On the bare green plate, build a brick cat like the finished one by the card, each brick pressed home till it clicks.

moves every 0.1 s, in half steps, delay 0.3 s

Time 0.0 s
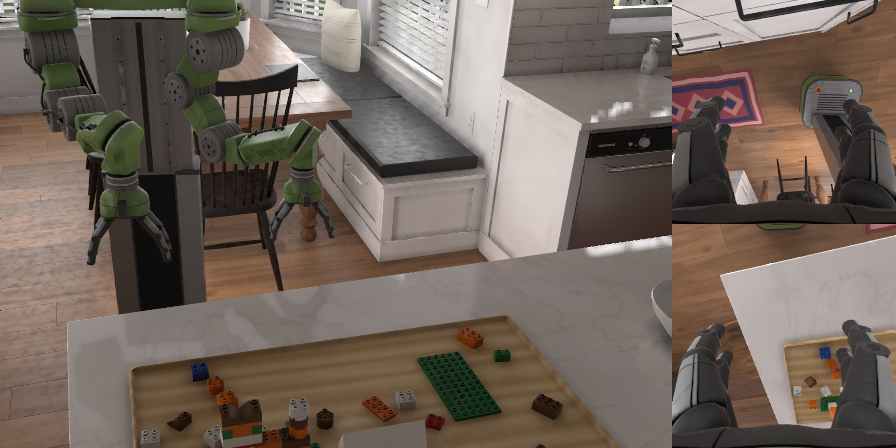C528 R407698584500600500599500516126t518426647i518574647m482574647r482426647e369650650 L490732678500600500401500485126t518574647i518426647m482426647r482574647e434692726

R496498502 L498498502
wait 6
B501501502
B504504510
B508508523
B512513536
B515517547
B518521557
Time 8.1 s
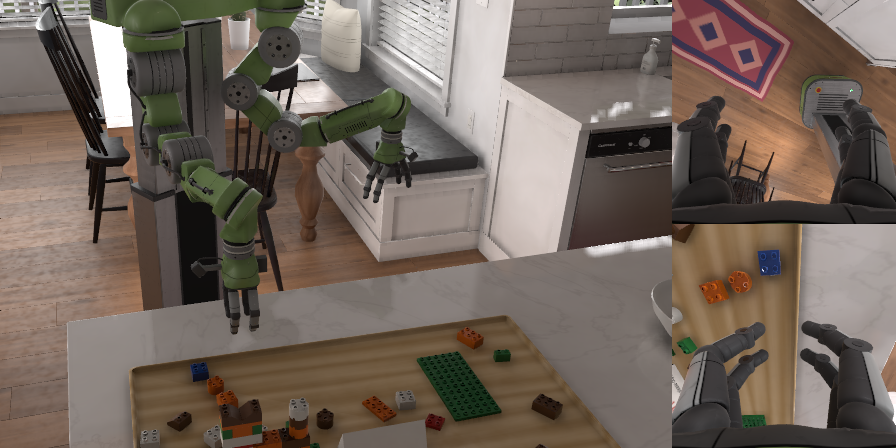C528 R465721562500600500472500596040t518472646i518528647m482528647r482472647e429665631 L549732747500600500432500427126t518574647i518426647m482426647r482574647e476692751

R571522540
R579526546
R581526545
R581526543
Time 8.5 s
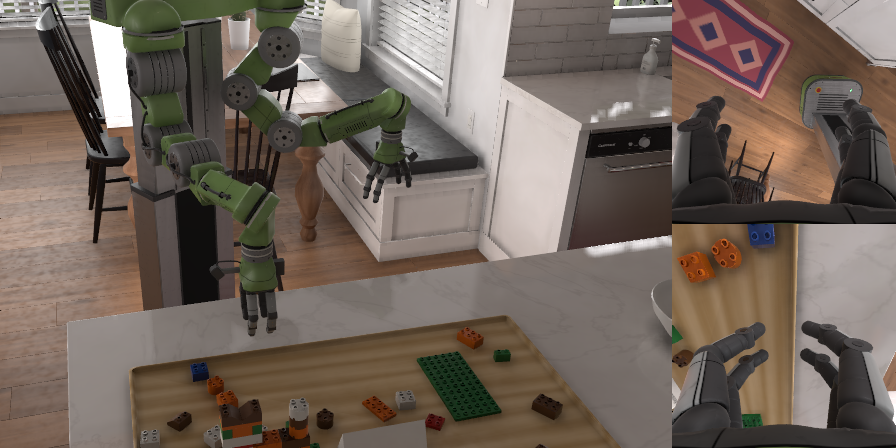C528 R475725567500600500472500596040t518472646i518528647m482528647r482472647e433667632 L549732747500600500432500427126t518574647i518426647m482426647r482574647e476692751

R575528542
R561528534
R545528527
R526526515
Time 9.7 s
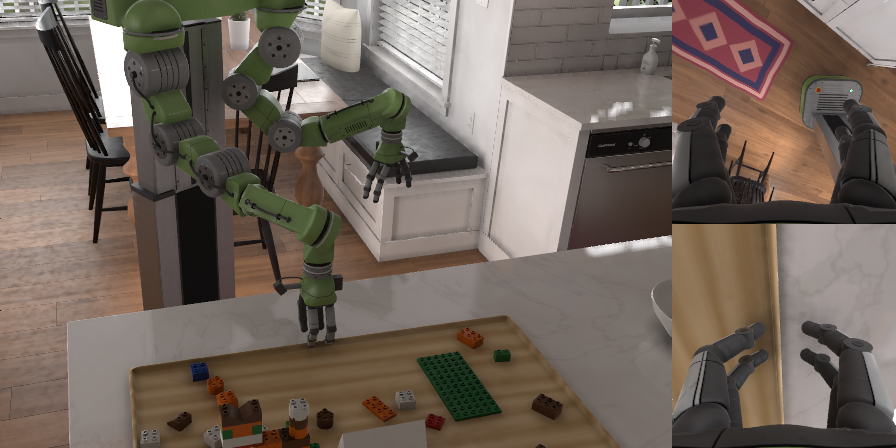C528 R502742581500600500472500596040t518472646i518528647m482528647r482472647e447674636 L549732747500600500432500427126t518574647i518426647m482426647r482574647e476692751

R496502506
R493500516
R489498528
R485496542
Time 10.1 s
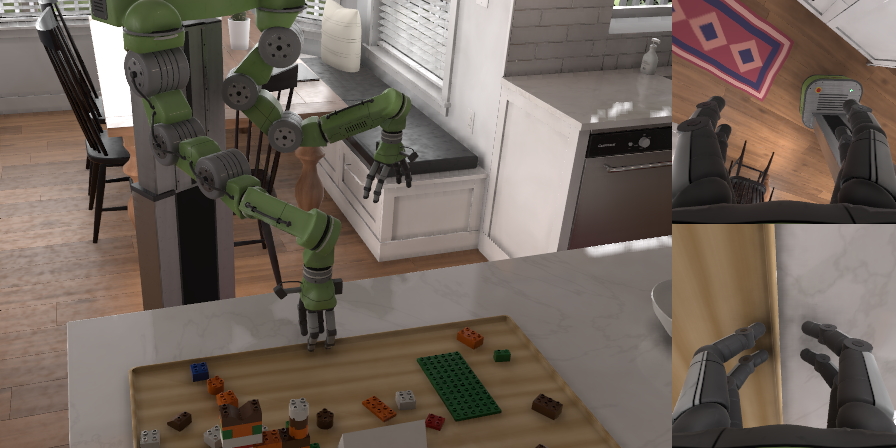C528 R502744582500600500472500596040t518472646i518528647m482528647r482472647e447675636 L549732747500600500432500427126t518574647i518426647m482426647r482574647e476692750

R482500555i500498500m500498500r500504499e477514537
R480502567t500514497i500488497m500488497r500520496
R476504577t500528494i500476492m500476492r500537490
R475510581t500525494i500480493m500480493r500536491
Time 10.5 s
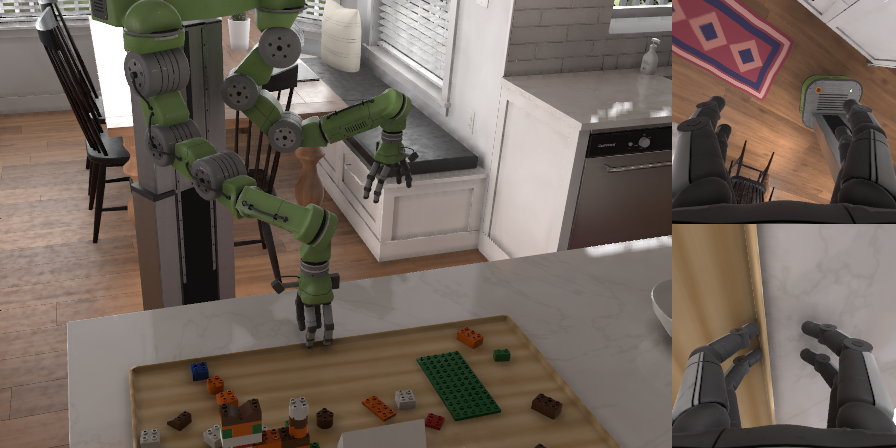C528 R500744587501600499472502596050t518462648i518528647m482528647r482462648e444678640 L549732747500600500432500427126t518574647i518426647m482426647r482574647e476692750

R475512585t500526493r500537490
R475512587t500523494r500534490
R475512587t500522494i500497500m500497500r500534490
R475510587t500522493i500497499m500497499r500534489
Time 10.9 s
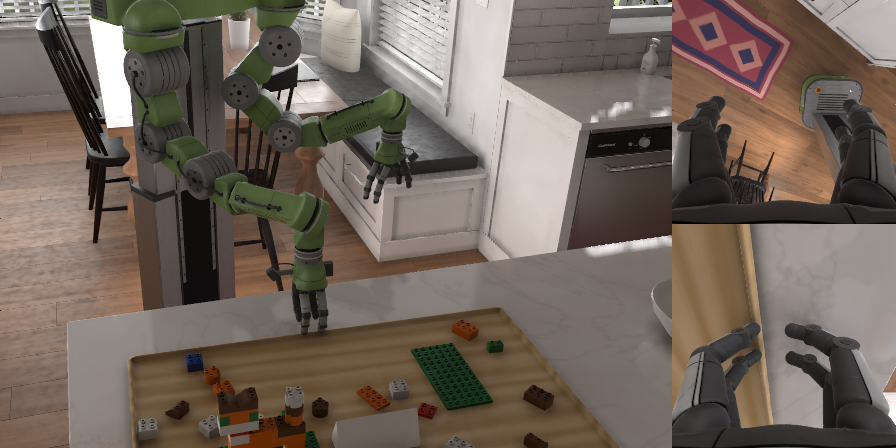C528 R497743597502600497472504596024t518467647i518507640m482507640r482464647e438681650 L549732746500600500432500427126t518574647i518426647m482426647r482574647e475691750

R475510585t500516496i500503502m500503502r500526493
R477510583t500510497i500509503m500509503r500519495
R476510579t500506499i500513505m500513505r500514497
R478512569t500506498i500512504m500512504r500513497
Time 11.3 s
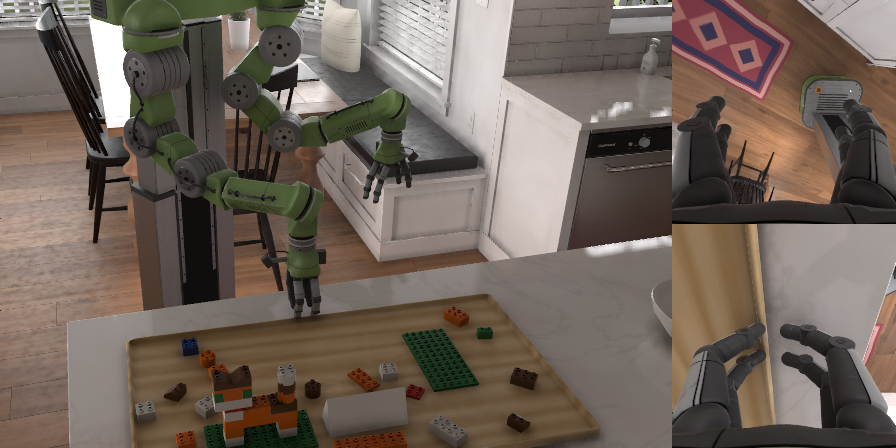C528 R493743611502600497472504596015t518473646i518504639m482504639r482470646e431684659 L549732747500600500432500427126t518574647i518426647m482426647r482574647e475691750

R482512559t500509498i500510503m500510503r500515497
R485512544t500517497i500499500m500499500r500525495
R491510526t500525493i500483493m500483493r500537489
R496510510t500531489i500473486m500473486r500546482
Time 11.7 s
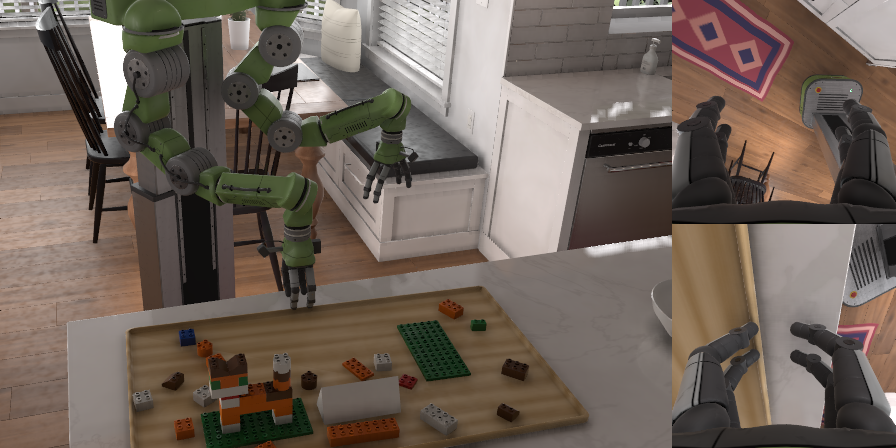C528 R490743621502600497472504596036t518465647i518516644m482516644r482462647e425686665 L549732747500600500432500427126t518574647i518426647m482426647r482574647e475691751

R498506502t500523492i500483492m500483492r500537487
R498492498t500505499i500503502m500503502r500516495
R500474496t500488506i500523511m500524511r500489505
R500464498t500484505i500527509m500527509r500481505
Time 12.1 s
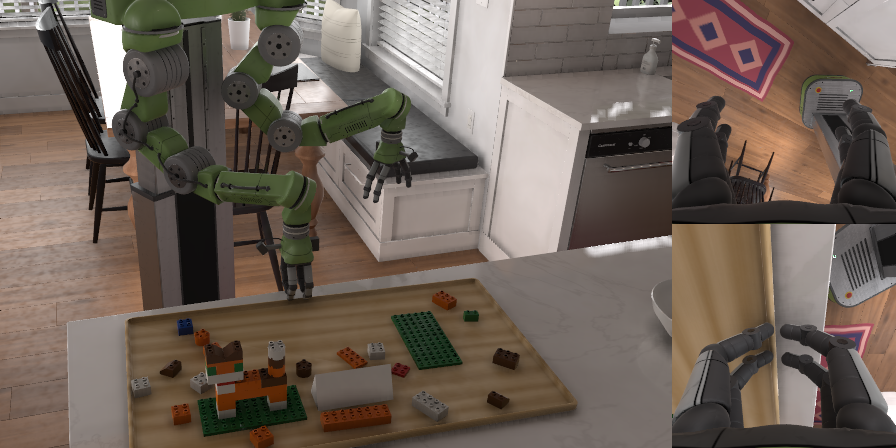C528 R489743624501600498472502596000t518488641i518500636m482499636r482484643e423687667 L549732747500600500432500427126t518574647i518426647m482426647r482574647e475691751

R500460498i500521506r500482505
R500468496t500493501
R500478496m500504501
R498490498r500499500
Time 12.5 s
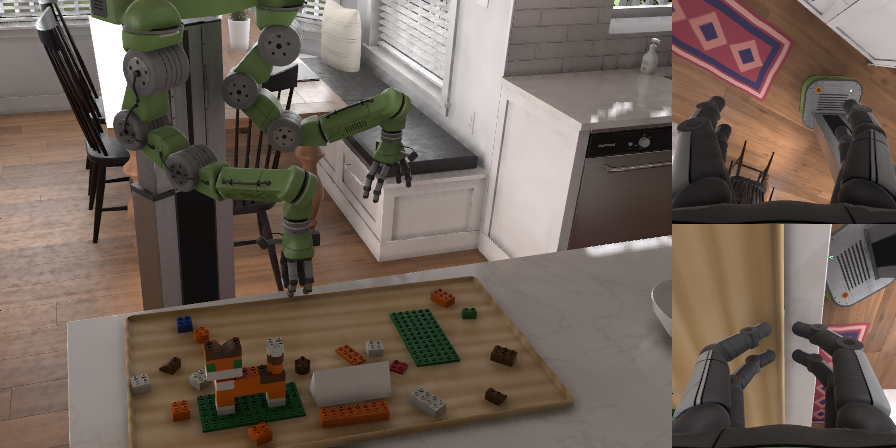C528 R489738624500600500472500596029t518476646i518521646m482521646r482478646e425685665 L549732748500600500432500427126t518574647i518426647m482426647r482574647e475691751

R498494500
hold
hold
hold
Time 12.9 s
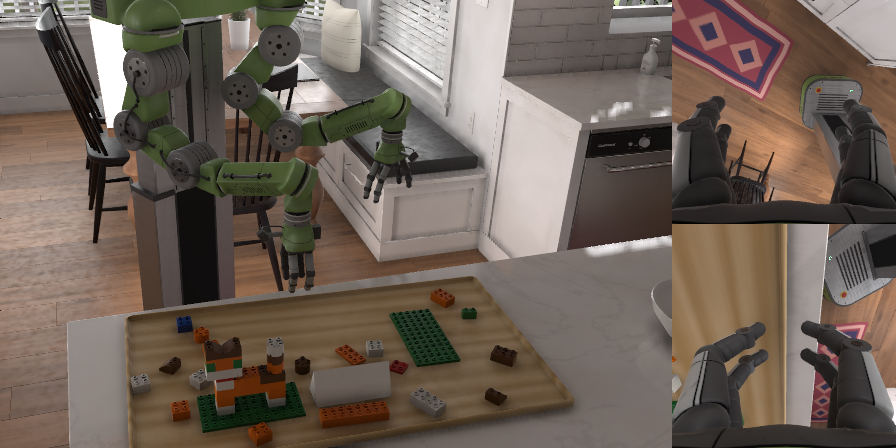C528 R490734623500600500472500596039t518472647i518527647m482528647r482472647e426682665 L549732747500600500432500427126t518574647i518426647m482426647r482574647e476691751

hold
R498500500
hold
R498500500
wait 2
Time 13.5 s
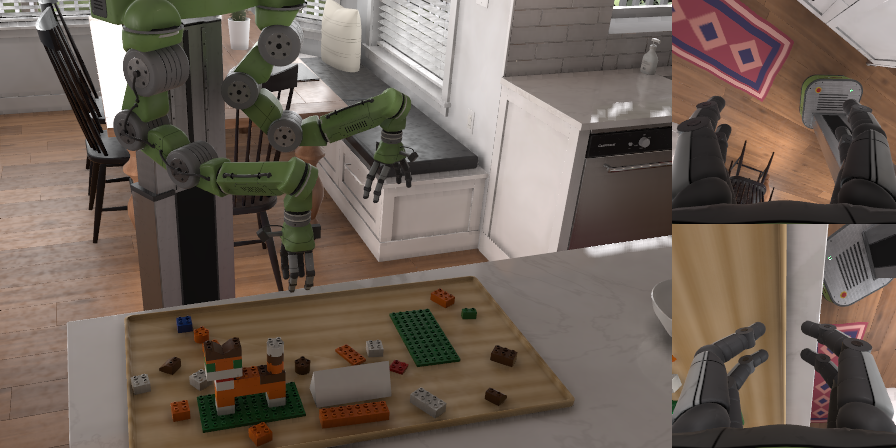C528 R490734623500600500472500596039t518472647i518527647m482528647r482472647e426682665 L549732747500600500432500427126t518574647i518426647m482426647r482574647e476691750

R498496500
R498494500
hold
hold
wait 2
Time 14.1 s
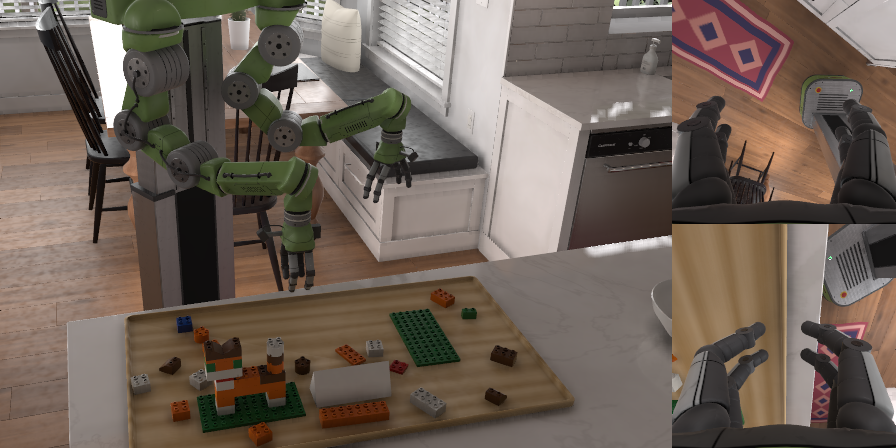C528 R490734623500600500472500596039t518472647i518527647m482528647r482472647e426682665 L549732747500600500432500427126t518574647i518426647m482426647r482574647e476691751

Re500498500 Le504512500
hold
hold
hold
hold
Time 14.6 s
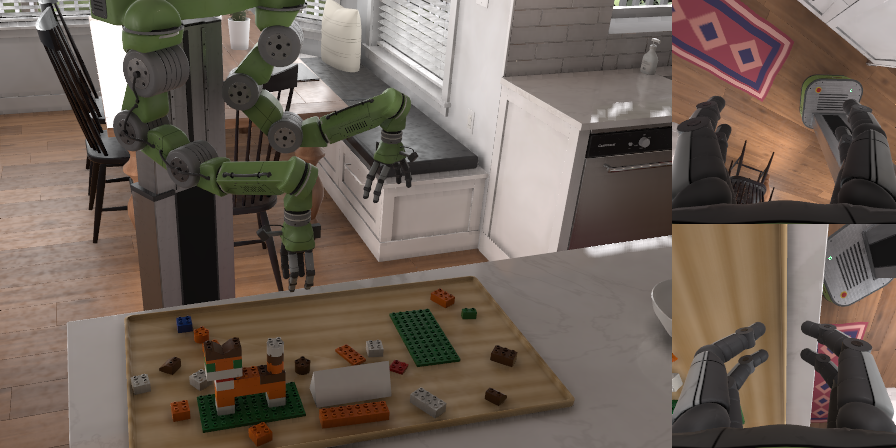C528 R490734623500600500472500596039t518472647i518527647m482528647r482472647e426682665 L549732747500600500432500427126t518574647i518426647m482426647r482574647e476692750

B501500502
B506500510
B513501523
B522502537
B530503550
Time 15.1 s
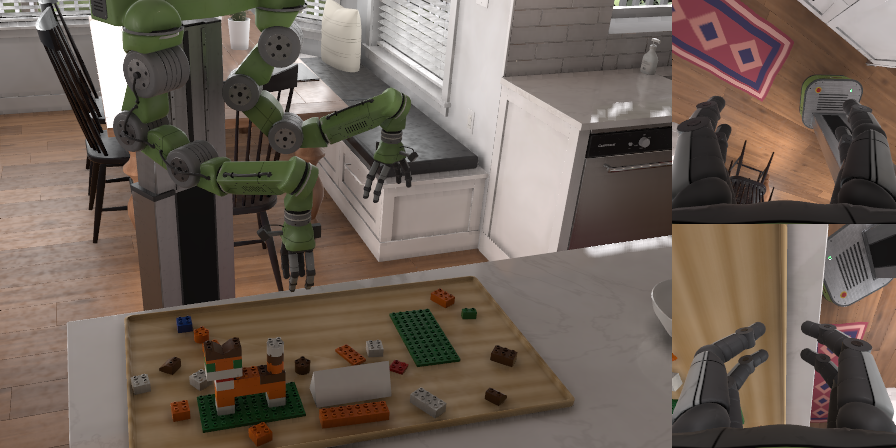C528 R490733623500600500472500596039t518472647i518527647m482528647r482472647e426682665 L549732748500600500432500426126t518574647i518426647m482426647r482574647e476693751

B536504560
B540505568
B543505573
B543505575
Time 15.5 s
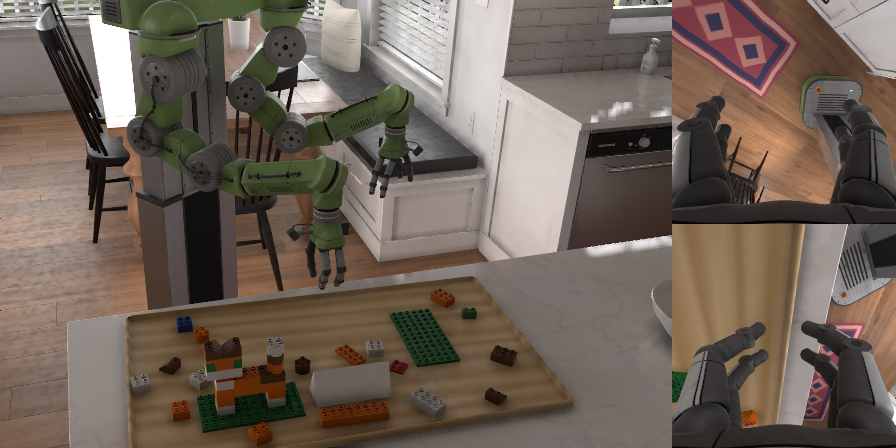C528 R510733626501600500460500592039t518472647i518527647m482528647r482472647e439682660 L554732757500600500442500419126t518574647i518426647m482426647r482574647e480693751

B542505573
B539505567
B535505560
B529504550
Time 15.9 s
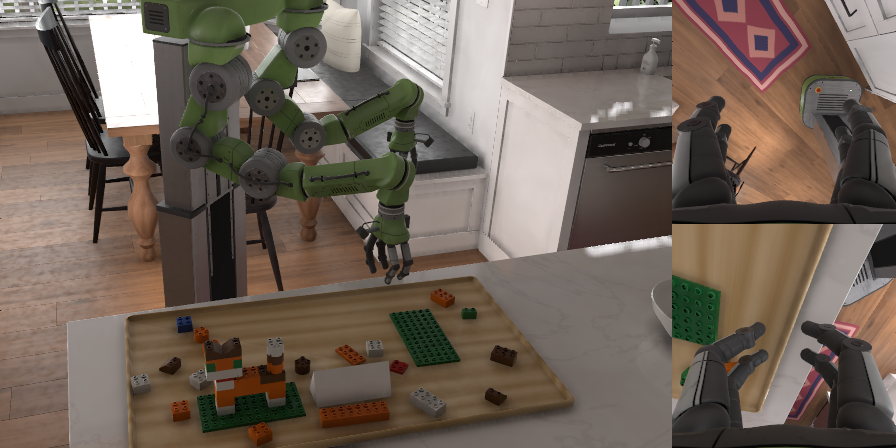C528 R546734636500600500441500581039t518472647i518527647m482528647r482472647e468682655 L561732774500600500461500408126t518574647i518426647m482426647r482574647e489693752

B522502539
B514501525
hold
hold
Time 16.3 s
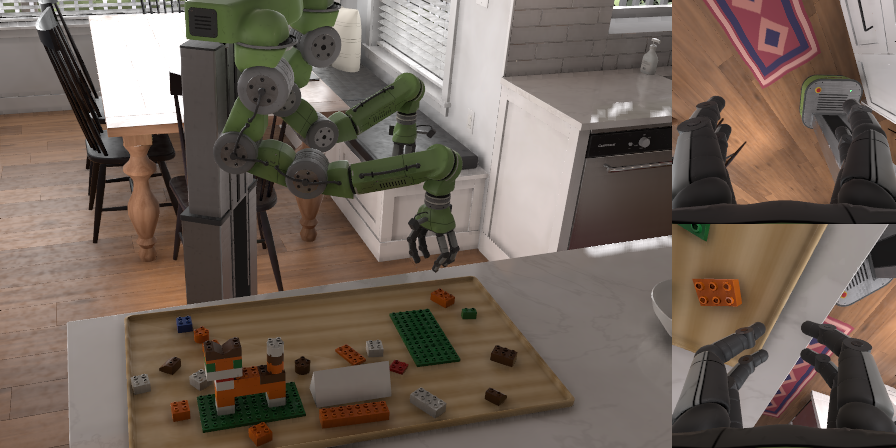C528 R572734651500600500428500570039t518472647i518527647m482528647r482472647e493682656 L563732789500600500477500403126t518574647i518426647m482426647r482574647e496693755

hold
hold
hold
hold
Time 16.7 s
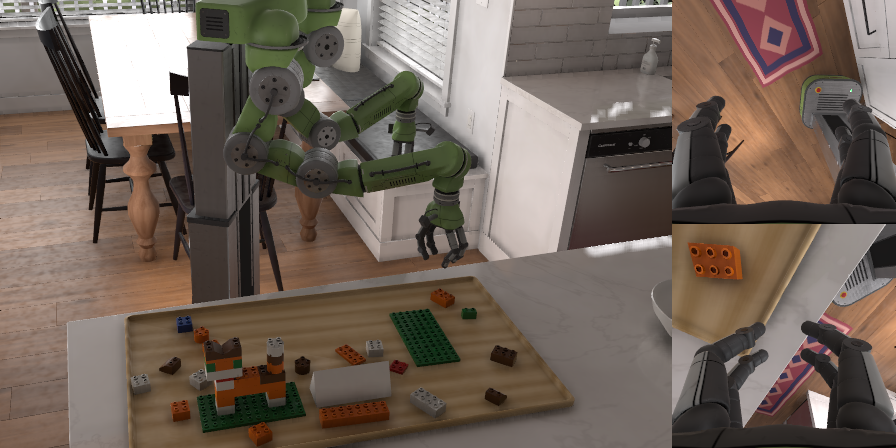C528 R575733654500600500426500568039t518472647i518527647m482528647r482472647e499682657 L562732791500600500480500402126t518574647i518426647m482426647r482574647e498693756

hold
hold
hold
hold
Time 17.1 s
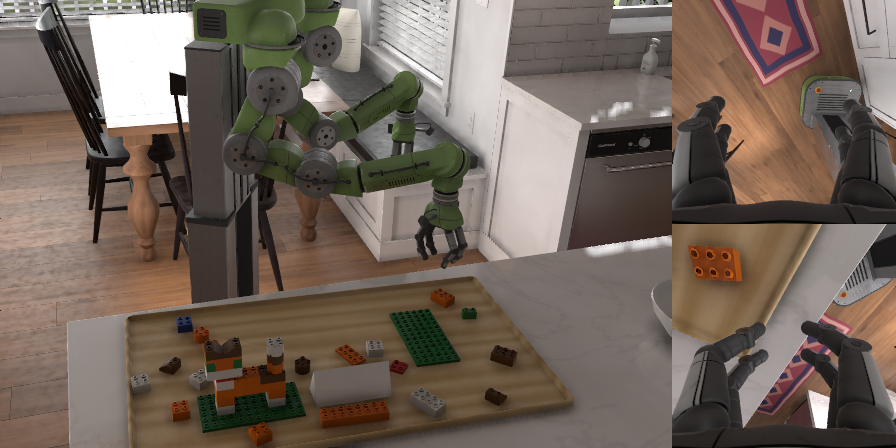C528 R575734654500600500427500568039t518472647i518527647m482528647r482472647e499682656 L563732791500600500480500402126t518574647i518426647m482426647r482574647e498693756

R494490494
R492482486500502500500
R483476469500504500500
R472474447500504500500e482498489
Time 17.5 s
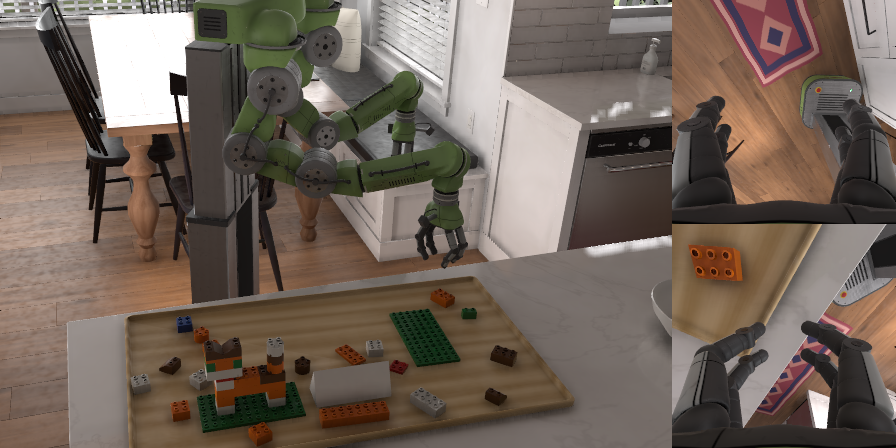C528 R575733654500600500426500568039t518472647i518527647m482528647r482472647e499682656 L562732791500600500480500402126t518574647i518426647m482426647r482574647e498693756

R456478423500506500500e476508485
R443484404500510500500e468508485
R435490394500512500500
R431498394500512502500
